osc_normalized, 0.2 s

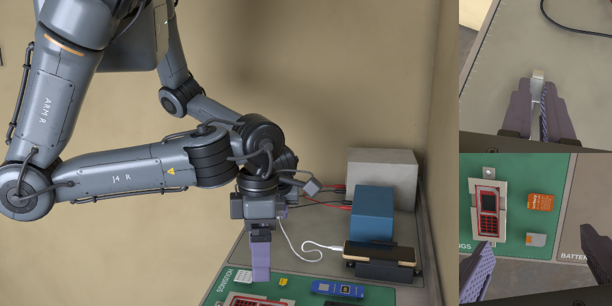R 247 -204 184, 1 1 -100, -2 -100 -1, 94. L 341 278 40, 8 54 -84, 99 -14 0, 15. Base. Camera 188 -970 623, 2 95 -31, 100 -3 -3

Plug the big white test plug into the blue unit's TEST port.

[0.000, 0.000, 0.000, 0.000, 0.000, 0.000, -1.00, 0.073, -0.030, 0.044, -0.001, -0.001, -0.322, 1.00, 0.000, 0.000, 0.000]
